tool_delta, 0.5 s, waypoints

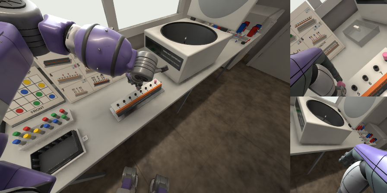R 397 136 106, 0 100 0, 21 0 98, 96, tips 15 -12 123, 21 106 124, 4 106 125, -13 107 122. L -40 378 335, -1 100 0, 48 0 -88, 2, tips 15 -34 124, 16 -58 126, 7 -44 68, -10 -41 61. Base. Head 12 54. Camera 1251, 0 81 58, 100 0 0

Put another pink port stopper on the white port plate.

R501500501500500500500t500500500i500500500r500500500 L515504508500501500498t501493498i501506498m500500500r500500500 B500500500 E501500
